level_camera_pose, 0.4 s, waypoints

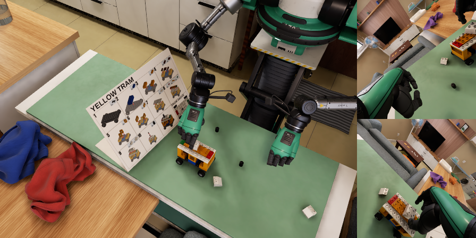R 57 860 585, -1 100 0, -35 -1 -94, 26, tips 15 18 124, 15 75 126, 7 43 74, -10 41 66, -21 39 59. L 325 875 517, -1 100 0, 52 1 85, 0, tips 18 -37 106, 18 -57 108, 7 -44 74, -9 -40 66, -21 -39 59. Base. Camera 1017, 0 78 62, 100 0 0
R514715396499600500465499406026t500500500i500500500m500500500r500500500l500500500 L581719379499600500552501585000t500500500i500500500m500500500r500500500l500500500 B500500500

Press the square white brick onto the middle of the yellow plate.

R514720396500600500464500407026m500500499 Lm500501500
